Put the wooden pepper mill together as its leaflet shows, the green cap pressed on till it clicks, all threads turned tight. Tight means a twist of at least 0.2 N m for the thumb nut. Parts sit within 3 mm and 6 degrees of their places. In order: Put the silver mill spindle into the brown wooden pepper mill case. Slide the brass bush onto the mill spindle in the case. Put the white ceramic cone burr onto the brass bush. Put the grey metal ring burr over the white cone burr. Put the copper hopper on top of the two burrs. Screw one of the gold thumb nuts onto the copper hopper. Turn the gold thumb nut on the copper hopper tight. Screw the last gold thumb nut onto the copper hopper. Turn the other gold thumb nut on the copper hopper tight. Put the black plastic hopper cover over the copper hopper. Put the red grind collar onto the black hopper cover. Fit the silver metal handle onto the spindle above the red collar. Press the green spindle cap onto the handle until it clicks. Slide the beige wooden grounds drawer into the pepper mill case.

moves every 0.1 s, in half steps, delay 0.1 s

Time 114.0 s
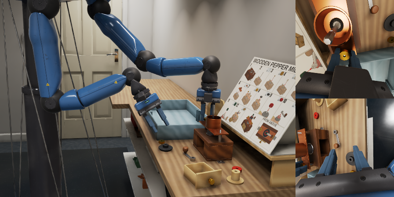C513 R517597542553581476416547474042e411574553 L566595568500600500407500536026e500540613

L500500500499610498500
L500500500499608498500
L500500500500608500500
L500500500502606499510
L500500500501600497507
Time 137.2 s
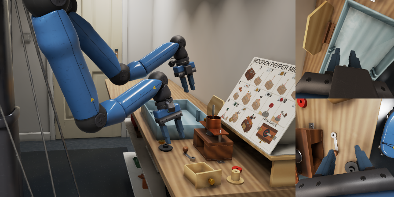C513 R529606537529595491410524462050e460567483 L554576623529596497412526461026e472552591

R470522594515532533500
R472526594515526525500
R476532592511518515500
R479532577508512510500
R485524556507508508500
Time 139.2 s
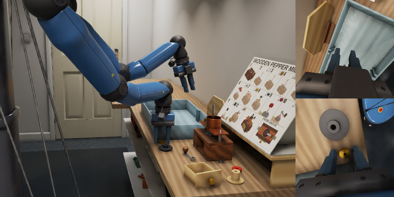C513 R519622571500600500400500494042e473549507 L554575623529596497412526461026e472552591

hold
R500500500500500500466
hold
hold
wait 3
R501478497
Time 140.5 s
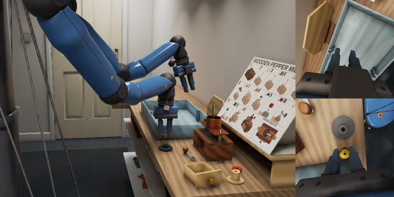C513 R523613567500600501402500480026e473551504 L554575623529596497412526461026e472552591

R553458444498440501500
R556456441497438499500
R556456441499436498500
R554456440500436500500
R554456440500436500500
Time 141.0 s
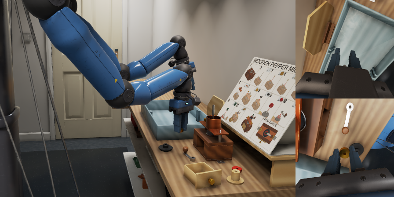C513 R538601551500600501430500429026e479552498 L554576623529596497412526461026e472552591

R554456442499436498500
R550460447497436499500
R544466456498438501500
R538474464500440500500
R539480472500444500500
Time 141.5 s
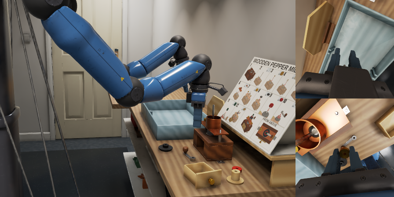C513 R552591537500600500483500401026e487550493 L554575623529596497412526461026e472552591

R552486478500454500500
R568492481499462498500
R564500491499470498500
R553506501500478500500
R529504505502488499500
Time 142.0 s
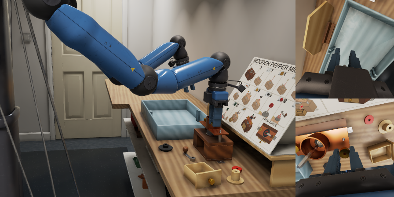C513 R567589533499600500521500402026e497541493 L554575623529596497412526461026e472552591

R507498502501496497500
R497498499
hold
R500500500
R504504501
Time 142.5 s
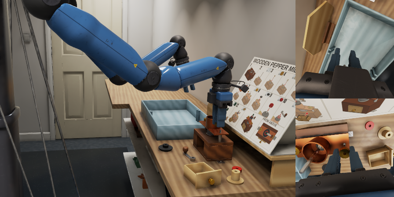C513 R569589533500600500525500403026e500537493 L554575623529596497412526461026e472552591

R507506502499500503500
R506506500
R506506500
R506508500
R504508499
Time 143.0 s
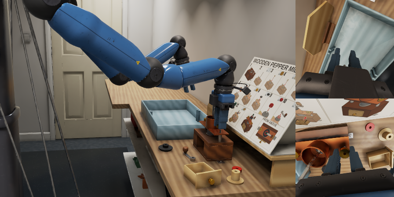C513 R571591533499600499525500403026e502535494 L554576623529596497412526461026e472552591

R500508500
R500510500
R500512500
R498512501
R498508501
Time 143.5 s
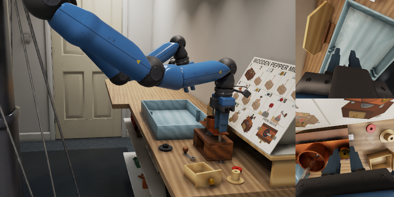C513 R572594533499600500525500403026e503534494 L554576623529596497412526461026e472552591

R497504499
hold
hold
R500500500500500500500
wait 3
R499502498499546503500
R497504499498592501500
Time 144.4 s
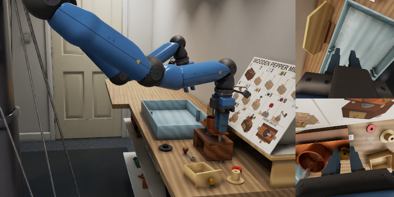C513 R572594533499600500520500402026e503534494 L554575623529596497412526461026e472552591

R497504499498608501500
R497504499498608501500
R497504499498608501500
R497504499498610501500
R497504497496610501500
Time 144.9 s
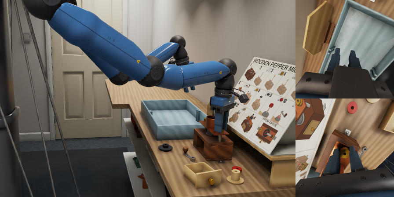C513 R572594533499600500426500432026e503534494 L554575623529596497412526461026e472552591

R497504497496608501500
R497504497498608501500
R497504497499608503500
R497504497499608503500
R497504497498610501500
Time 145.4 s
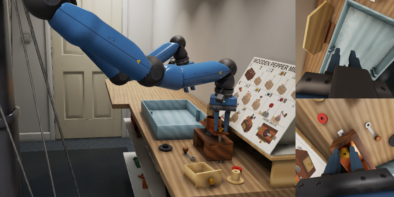C513 R572594533499600500404499530026e503534494 L554576623529596497412526461026e472552591

R497504497498608501500
R497504497498608501500
R497504497499608503500
R497504497497608503500
R497504497496610501500
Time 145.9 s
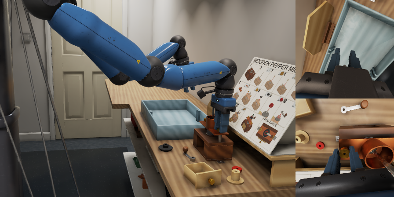C513 R572594533499600500477499597026e503534494 L554575623529596497412526461026e472552591

R497504497498610501500
R497504497498608501500
R497504497498608501500
R497504499498608501500
R497504499496608501500
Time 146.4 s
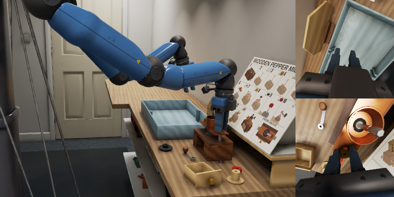C513 R572595533499600500573500568026e503534494 L554575623529596497412526461026e472552591

R497504499496608501500
R497504499498610501500
R497504499498610501500
R497504499498606501510
R497504499498598501507
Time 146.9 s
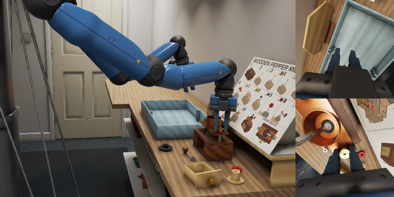C513 R572595533499600500596501471026e503533494 L554575623529596497412526461026e472552591

R497506499498578501500
R497504499501504502500
R497504499501430502500
R500500500500398500500
R500498500502390499500
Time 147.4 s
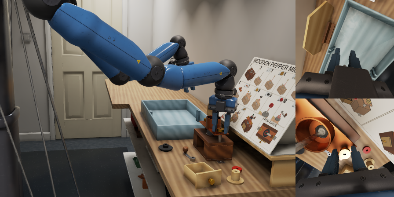C513 R572595533498600500594501466033e503533494 L554576623529596497412526461026e472552591

R500498500502390499500
R499500498500392500500
R497500499501392502500
R498498501503392501500
R500498500502392499500
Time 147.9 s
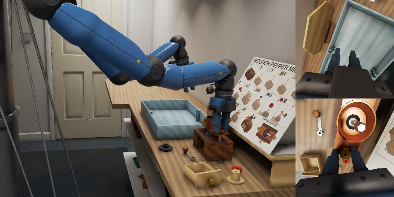C513 R571595533498600499577502564033e503533494 L554575623529596497412526461026e472552591

R500500500502392499500
R500500500503390501500
R500500500501392502500
R500500500500392500500
R500498500502390499500
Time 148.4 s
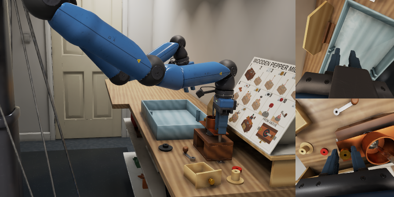C513 R572596533498600499483500599033e503533494 L554575623529596497412526461026e472552591

R499498498502392499500
R497498499502392499500
R498500501500392500500
R500500500500392500500
R500500500503392501500
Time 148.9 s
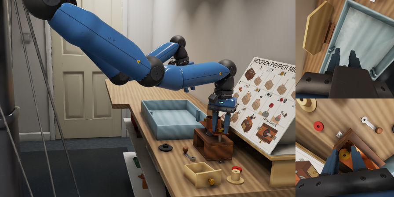C513 R572595533499600499406499535033e503534494 L554575623529596497412526461026e472552591

R500500500503392501500
R500498500502390499500
R500498500500390500500
R497500499500392500500
R498500501502392499500
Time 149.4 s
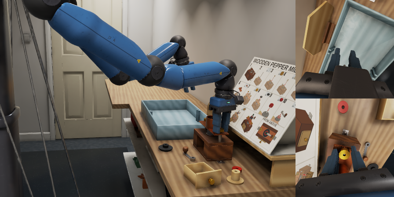C513 R572595533498600499423498436033e503533494 L554575623529596497412526461026e472552591

R500500500502392499500
R500498500503394501482
R499498498503400501500
R499500498502416499500
R500500500500450500500
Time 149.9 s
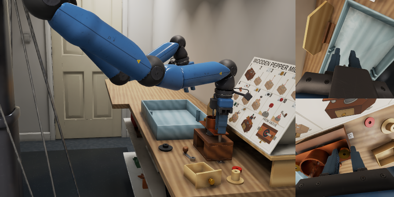C513 R572595533498600500511500401026e503533494 L554576623529596497412526461026e472552591

hold
hold
hold
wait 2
R499500498499546498500
R499500498497592499500
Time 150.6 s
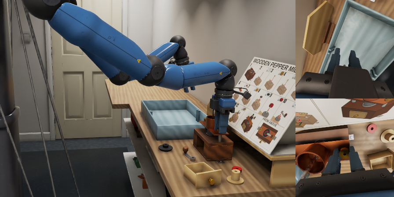C513 R572595533498600500525500403025e503533494 L554575623529596497412526461026e472552591

R499500498498608501500
R499500498498608501500
R499500498498608501500
R499500496496610501500
R499500496496610501500
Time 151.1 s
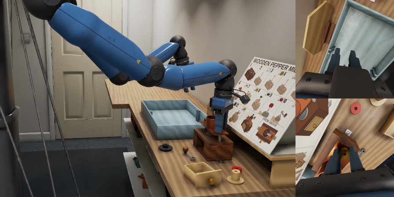C513 R572595533499600501434500425025e503534494 L554576623529596497412526461026e472552591

R499500496496608501500
R499500496496608501500
R497502497498608501500
R497502497498608501500
R497502497498608501500
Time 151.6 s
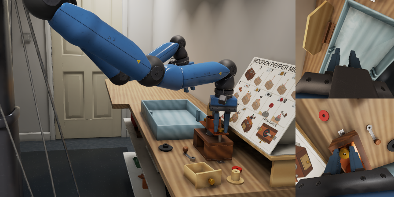C513 R572595533499600500402499520025e503534494 L554576623529596497412526461026e472552591

R497502497498608501500
R497502497497610503500
R497502497497610503500
R497502497498608501500
R495502497498608501500
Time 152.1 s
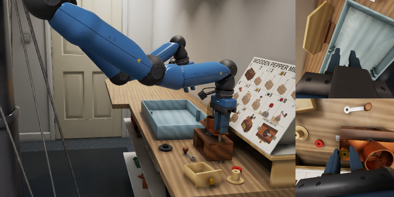C513 R572595533499600500468500595025e503533494 L554576623529596497412526461026e472552591

R495502497498608501500
R495502497496608501500
R495502497496608501500
R496502499498610501500
R496502499498608501500
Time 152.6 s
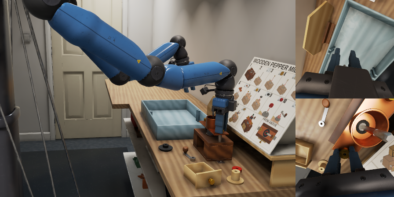C513 R572595533499600500566501576025e503533494 L554576623529596497412526461026e472552591

R496502499498608501500
R496502499498608501500
R497502499499608503500
R497502499499608503510
R497502499498600501508
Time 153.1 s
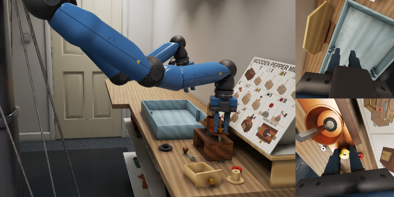C513 R572595533499600500598501482025e503534494 L554575623529596497412526461026e472552591

R497502499498578501500
R497500499499504503500
R500498500500428500500
R501498502502396499500
R498498501503392501500
